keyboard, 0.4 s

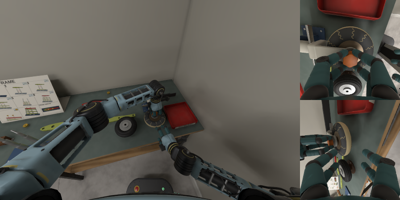R 64 570 248, -31 57 76, 21 82 -53, 57, tips 19 -37 131, 19 37 131, -19 36 131, -19 -37 131. L 32 558 381, 0 100 0, 35 0 -94, 8, tips 19 12 130, 19 -12 130, -19 -11 129, -19 12 130. Base. Head 0 48. Camera 1483, 0 74 67, 100 0 0

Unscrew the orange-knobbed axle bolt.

L> q46 x8 index 0 1 -2 middle 0 1 -1 ring 0 -1 -1
